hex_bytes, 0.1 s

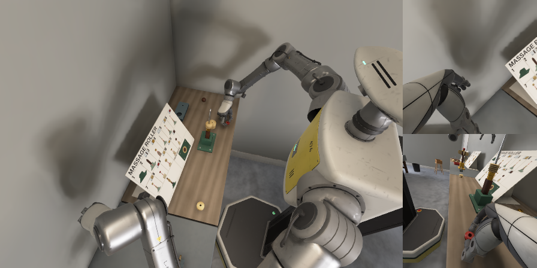R 206 965 816, 26 93 -24, -69 0 -73, 9, tips 17 33 122, 18 68 123, 7 47 75, -11 44 66. L -243 642 146, 0 100 0, 92 0 -40, 104, tips 9 10 133, 25 -112 135, 7 -113 135, -11 -113 131. Base. Camera 982, 3 80 60, 100 -4 0

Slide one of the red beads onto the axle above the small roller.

8428347577F87FA81BF2980080080080080080080080D80280080D7FE800800800800800800000800800800800800800800800800800800800800800800
